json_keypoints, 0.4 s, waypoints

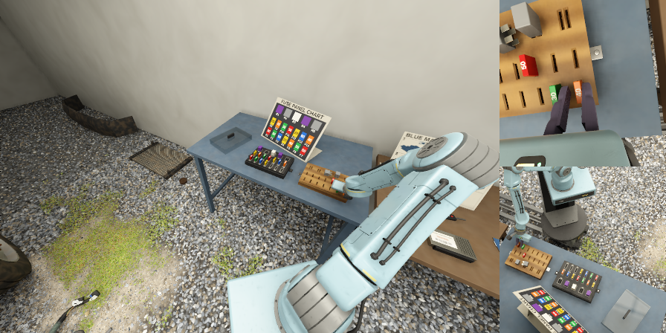R 437 -409 54, 43 -38 -82, -66 -75 0, 19. Base. Head -12 43. Camera 21 168 714, 72 -15 -68, -20 -98 0
{"arm": {"points": [385.9, -363.6, 151.9, 450.2, -394.8, 53.6, 424.5, -423.7, 53.5]}, "base": [0.0, 0.0, 0.000], "head": [-0.201, 0.749]}

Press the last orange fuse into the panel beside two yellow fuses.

{"arm": {"points": [385.9, -363.6, 152.3, 444.1, -401.8, 54.1, 430.8, -416.7, 54.0]}, "base": [-0.1, -0.1, 0.000], "head": [-0.198, 0.749]}
